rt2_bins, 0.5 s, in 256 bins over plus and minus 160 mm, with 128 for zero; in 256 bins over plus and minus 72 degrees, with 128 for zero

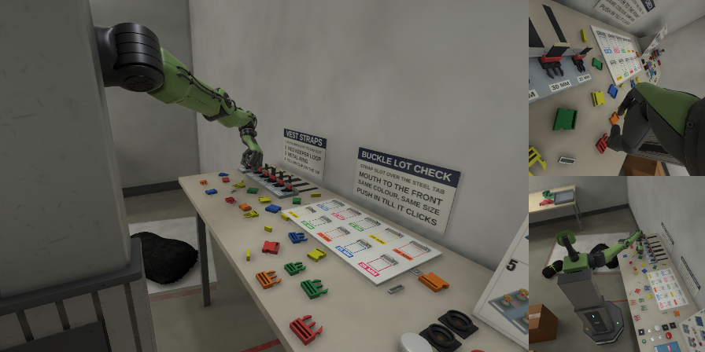R 403 -545 119, -8 42 -91, -93 -35 -9, 11, tips 18 28 106, 18 65 108, 6 44 74, -10 40 66. Base. Camera -560 -159 439, 86 -41 -32, -43 -90 1

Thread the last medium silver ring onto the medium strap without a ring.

0 127 128 128 128 128 128 226 128 128 128 128 128 128 128 128 128 128 128 128 120 128 142
